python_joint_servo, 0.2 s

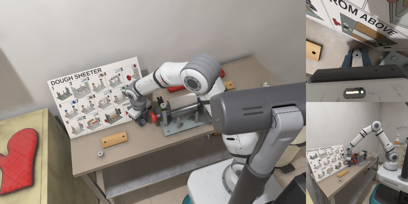R joints -38 28 106 0 46 7, 469 316 772, 0 0 -100, 51 -86 0, 25. Torso joints 319. Base. Camera -227 367 1697, 65 -11 -75, -28 -95 -10
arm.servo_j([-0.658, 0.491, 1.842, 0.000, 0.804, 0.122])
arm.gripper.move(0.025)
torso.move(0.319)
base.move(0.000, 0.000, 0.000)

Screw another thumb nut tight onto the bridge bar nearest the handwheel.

arm.servo_j([-0.658, 0.482, 1.839, 0.002, 0.816, 0.120])
arm.gripper.move(0.000)
